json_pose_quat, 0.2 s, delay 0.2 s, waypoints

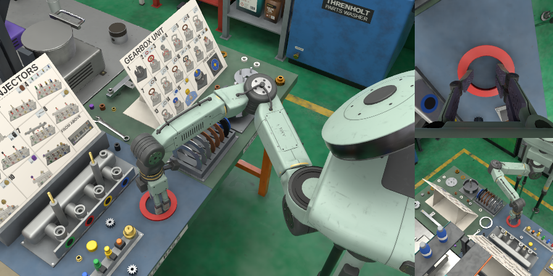R 653 70 19, 0 0 -100, -86 50 0, 49. Base. Camera 194 622 1143, 29 -57 -77, -90 -45 -1
{"arm": {"position": [0.653, 0.070, 0.019], "rotation": [0.000, 0.499, -0.867, -0.002], "gripper": 0.049}, "base": [0.000, 0.000, 0.000]}

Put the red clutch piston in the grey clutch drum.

{"arm": {"position": [0.653, 0.070, 0.023], "rotation": [-0.001, 0.499, -0.866, 0.001]}}
